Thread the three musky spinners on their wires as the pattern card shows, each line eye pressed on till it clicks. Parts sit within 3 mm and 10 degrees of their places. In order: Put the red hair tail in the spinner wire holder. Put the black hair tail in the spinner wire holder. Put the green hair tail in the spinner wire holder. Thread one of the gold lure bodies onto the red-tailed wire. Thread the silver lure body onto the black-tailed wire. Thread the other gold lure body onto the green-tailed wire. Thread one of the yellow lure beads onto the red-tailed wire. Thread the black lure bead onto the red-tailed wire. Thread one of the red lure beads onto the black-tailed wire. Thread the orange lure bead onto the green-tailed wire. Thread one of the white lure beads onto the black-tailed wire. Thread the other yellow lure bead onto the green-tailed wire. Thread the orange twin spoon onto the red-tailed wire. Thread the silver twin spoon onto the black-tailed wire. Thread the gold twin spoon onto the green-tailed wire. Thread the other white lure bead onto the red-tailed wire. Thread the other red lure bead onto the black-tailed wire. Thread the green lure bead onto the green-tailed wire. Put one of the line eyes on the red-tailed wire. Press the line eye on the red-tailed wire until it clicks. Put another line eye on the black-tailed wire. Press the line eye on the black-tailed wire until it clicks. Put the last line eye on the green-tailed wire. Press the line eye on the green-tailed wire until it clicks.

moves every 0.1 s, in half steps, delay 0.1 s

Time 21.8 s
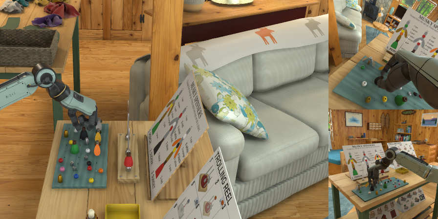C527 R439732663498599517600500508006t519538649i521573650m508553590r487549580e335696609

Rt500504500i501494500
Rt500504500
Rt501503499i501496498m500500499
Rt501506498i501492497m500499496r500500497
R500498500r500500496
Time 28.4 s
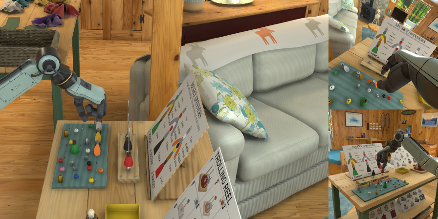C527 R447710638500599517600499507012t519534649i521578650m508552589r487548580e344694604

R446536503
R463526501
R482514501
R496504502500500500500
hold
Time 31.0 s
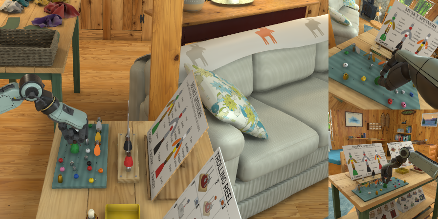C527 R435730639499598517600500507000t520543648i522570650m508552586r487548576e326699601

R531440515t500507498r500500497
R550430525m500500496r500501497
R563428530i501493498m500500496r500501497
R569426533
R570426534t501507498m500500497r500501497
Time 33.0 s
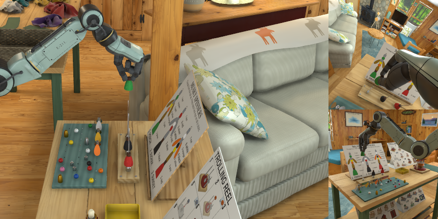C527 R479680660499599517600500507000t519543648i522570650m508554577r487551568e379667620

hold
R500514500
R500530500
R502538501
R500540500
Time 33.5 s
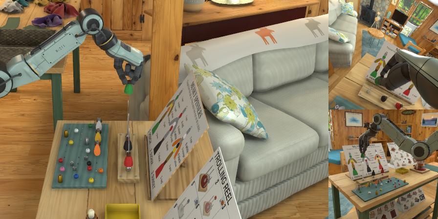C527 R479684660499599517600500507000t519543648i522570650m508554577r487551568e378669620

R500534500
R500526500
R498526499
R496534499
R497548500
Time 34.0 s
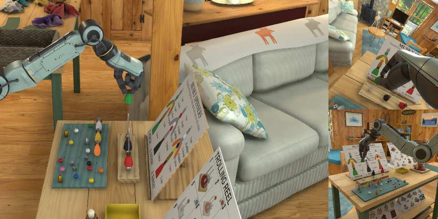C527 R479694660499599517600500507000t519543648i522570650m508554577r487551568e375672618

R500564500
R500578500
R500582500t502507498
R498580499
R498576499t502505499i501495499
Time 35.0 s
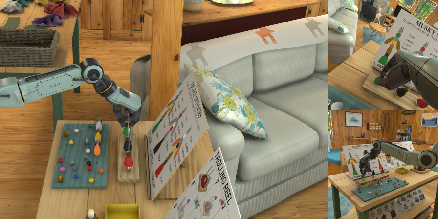C527 R478724660499599517600500507003t519541649i522572650m508554577r487551568e368678616

Rt500497500i499503500
Rt500494500i499506500m500500502r500499503
Rr500499506
Rm500499508r500497508
R500496500m500499505r500499507
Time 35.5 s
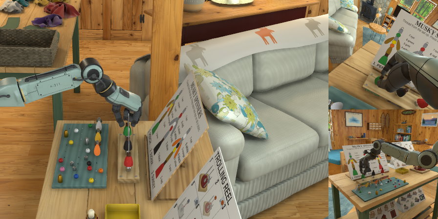C527 R478724660499599517600500507011t519535649i521577650m508553580r487549574e368678616

R500480500m500497506r500499505
R500460500m500499505r500500503
R500434500m500499504
R500414500r500500501
R500408500m500501502
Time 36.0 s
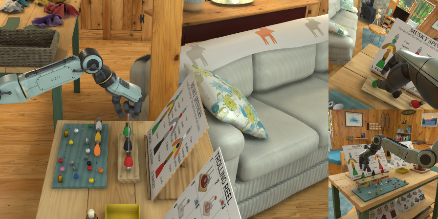C527 R478710660499598517600499507010t519535649i521578650m508551587r487548579e370677617

R497416500
R481436508499500502500
R459464516496500502500m500501501
R432498517494498501500
R412526516493498499500
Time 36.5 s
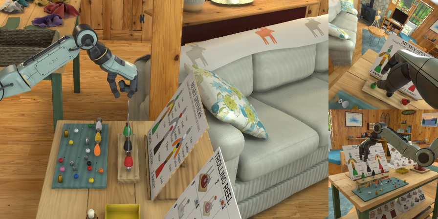C527 R470697663500599515600499507011t519535649i521578650m508552589r487548579e368678619

R404546510493500502500
R407558504493500502500
R408566503494500501500
R409568504494500501500
R411566502493500502500
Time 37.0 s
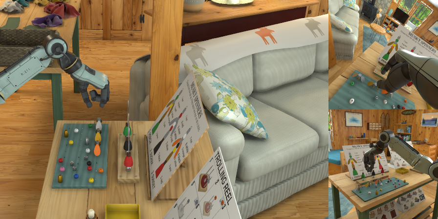C527 R445712664500600509600499507011t519535649i521578650m508552589r487548579e346692616

R415562503
R422558504497500500500
R433550503497500500500
R449538503
R465526502
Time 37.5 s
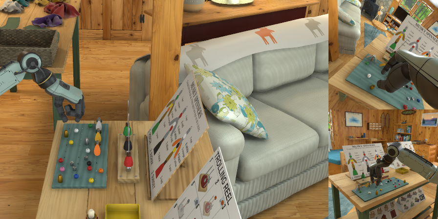C527 R425726665500600506600499507011t519535649i521578650m508552589r487548579e328698609

R482514501
hold
hold
R500500500499500502500
R500500500
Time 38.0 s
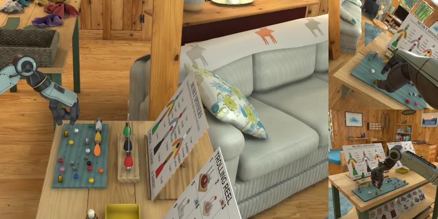C527 R423728665500600506600500507011t519535649i521578650m508552589r487548579e326698608

hold
hold
R500520500500498500500
R498540499
R498544499
R500538500
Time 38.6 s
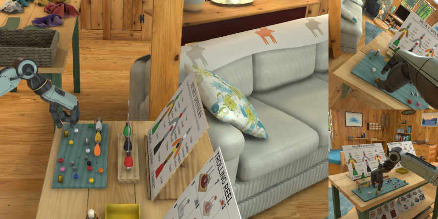C527 R423732665499600506600500508011t519535649i521578650m508552589r487548579e325699608

R500528500
R500516500t500502500i500499500
R500508500t500505500i500496500
R500506500t500505500
Rt500505500i500495500
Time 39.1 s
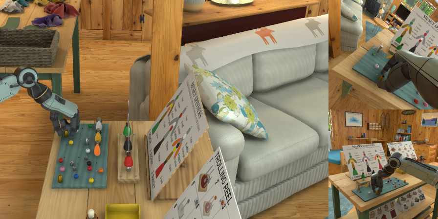C527 R423739665499600506600500508007t519538649i521576650m508553589r487548579e324699607

Rt500505500i500495500
Rt500505500i501495500
Rt500502499i500498499
Rt501505498i501495498m500500497r500500498
R500502500m500499496r500500496
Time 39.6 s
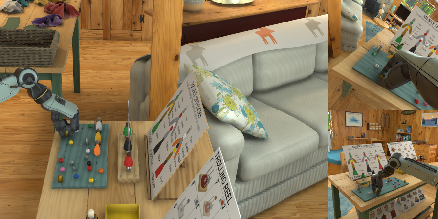C527 R423739665499600506600500508003t519541649i521573650m508553589r487548579e324699607

R500498500t501507499i501494499m500500496
R501486498t500506499m500500496r500500496
R504474495
R518460484m500500496r500501497
R535450469
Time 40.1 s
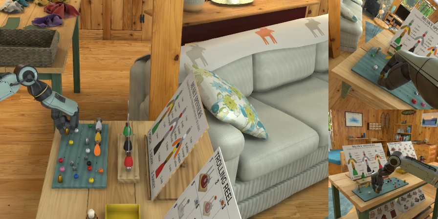C527 R424734663500600506600500508002t519542649i521572651m508553583r487549574e325699607

R552446455
R564448444t501506498m500500498r500501498
R570448439
R569448437
R569450437
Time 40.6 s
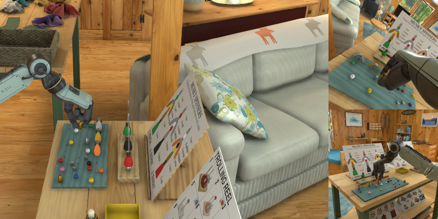C527 R441720648499600506600500508002t519542649i521572651m508553580r487550571e338696608

R569452437
R570452439
R570452439
R569452437
R570452436
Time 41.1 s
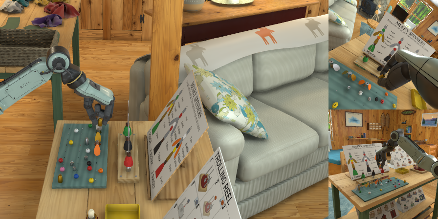C527 R460706631499600506600501508002t519542649i521572651m508553580r487550571e356688605

R570452439
R569452437
R566454440
R558458447
R544468461
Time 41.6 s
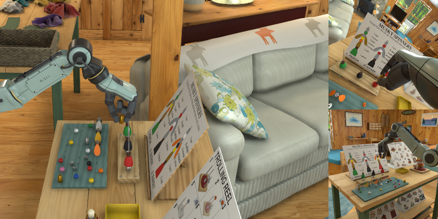C527 R479694614499600506600501508002t520542649i521572651m508553580r487550571e374677599

R529480474
R513490487
hold
hold
hold
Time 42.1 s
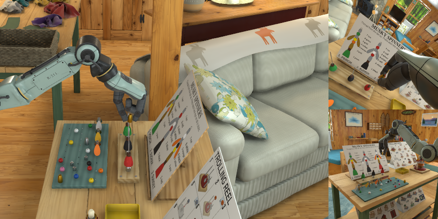C527 R483691611499600506600500508002t520542649i521572651m508553580r487550571e377674598

hold
R500514500
R498526499
R498528499
R499524502
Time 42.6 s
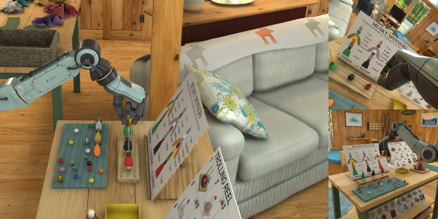C527 R483696611499600506600500508002t520542649i521572651m508553580r487550571e375675598

R499526502
R497530500
R498542499
R500558500
R500570500
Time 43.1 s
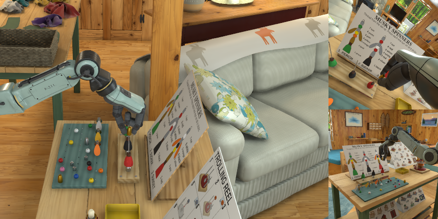C527 R482707611499600506600500508002t519541649i521572651m508553580r487550571e372678598

R500572500t501504499i500496499
R500556500t500501500i500499500
R500538500t500499500i500501500
R500518500
Rt500499500i500501500
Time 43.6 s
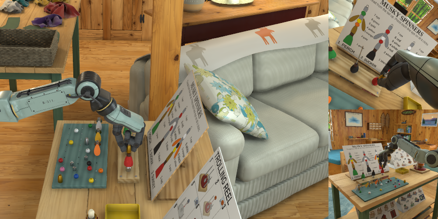C527 R482720611499600506600501508004t519540649i521573651m508553580r487550571e369680598

Ri500501500
Rt500497500i499503500
Rt500495500i499505500m500500503r500499503
Rm500498504r500499505
Ri500502500m500498505r500499506
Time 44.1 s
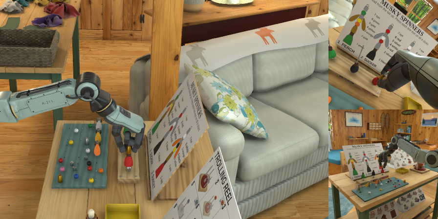C527 R482720611499600506600500508010t519536649i520578651m508552582r487549573e369681598

Rm500499504r500499505
R500498500r500499504
R500482500m500500503
R500462500m500500503
R500436500m500501502
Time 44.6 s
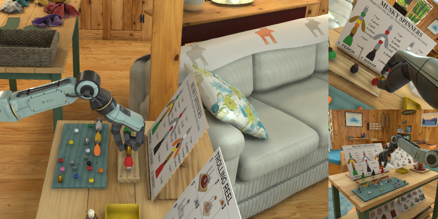C527 R482717611500600506600500508011t519535649i521578651m508551587r487548579e369681598

R499420502m500501502
R499420502m499501501
R496436505502504501500
R485466521502510501500
R469496542499516502500
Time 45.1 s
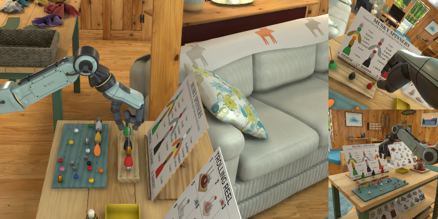C527 R481698613500600507600500504011t519535649i521578651m508552589r487548579e373678599

R451520558499522502500
R440534567500526500500
R435546568500526500500
R433550567499524502500
R434552565499524502500
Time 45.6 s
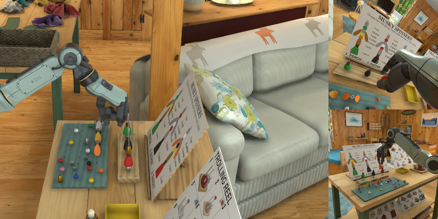C527 R465708630502600506598500481011t519535649i521578651m507552589r487548579e358687609

R436552566500524500500
R437554565500524500500
R440554562502522501500
R448552555500516503500
R457546547499512502500
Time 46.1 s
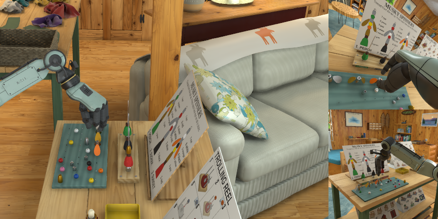C527 R450721646503600506592500462011t519535649i521578651m507552589r487548579e346692614

R465534536500508500500
R475524524502504501500
R487512513
hold
R500500500500500500500
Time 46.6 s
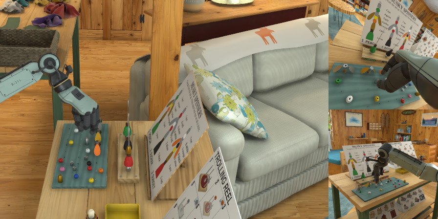C527 R443728653503600506590500457011t519535649i521578651m507552589r487548579e341693616

R503500500
hold
hold
hold
R500518500
R501538498
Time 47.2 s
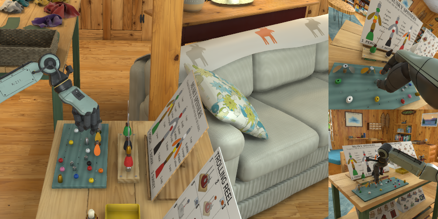C527 R443729653503600506590500457011t519535649i521578651m507552589r487548579e341693616

R500544497
R498538499
R500528500
R500516500500500500500t500503500i500496500
R500508500t500506500i500493500
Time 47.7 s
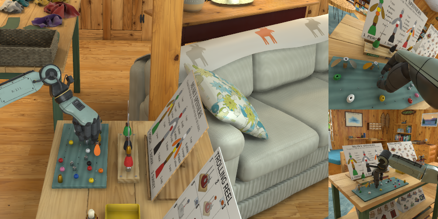C527 R443738653503600506590500457011t519535649i521577651m507552589r487548579e339694615

R500506500i500493500
R500504500t500506500i501492500
Rt500501500
Rt500504498i501494498m500501499
Rt501506498i501493497m501500497r500500497
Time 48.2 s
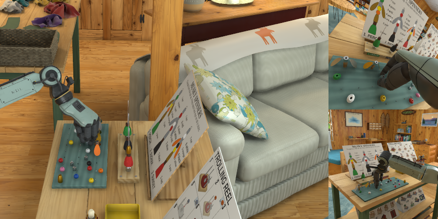C527 R443739653503600506590500457003t519539649i521570651m507552589r487548579e339694615

Rt501507498i501495498m501500496r500500496
Rt501509498i501493498m500500496
R500498500m500500496r500500497
R500486500m500500496r500501497
R504470498500498500500
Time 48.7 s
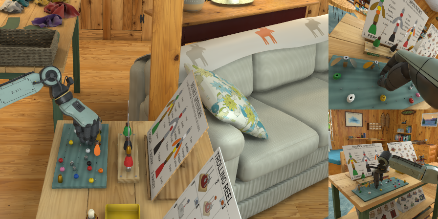C527 R443738653503600506590500457002t519540649i521570651m508552583r487548574e339694615

R518448494500492500500i501492498m500501497r500501498
R531432487500486500500
R549422481499480502500
R563418476499476502500
R570416474500474500500
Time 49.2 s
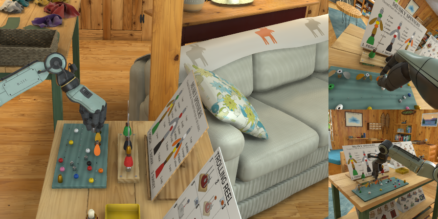C527 R453720649501600505596500471003t519540649i521570651m508553580r487549572e349690615

R570418471500472500500
R570418471500470500500r500501499
R571420470501470498500
R570428467501474498500
R566438463500476500500
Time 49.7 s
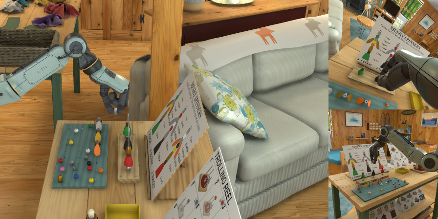C527 R471700641500600506600500495003t519540649i521570651m508553580r487550571e364682614

R551456469500482500500
R532472477501490498500
R514486489501496498500
hold
hold
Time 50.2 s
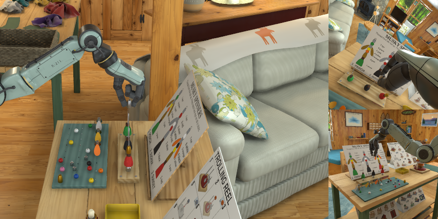C527 R481691635499600506600500507003t519540649i521570651m508553580r487550571e377673610

hold
hold
R500514500
R502528501
R502532501
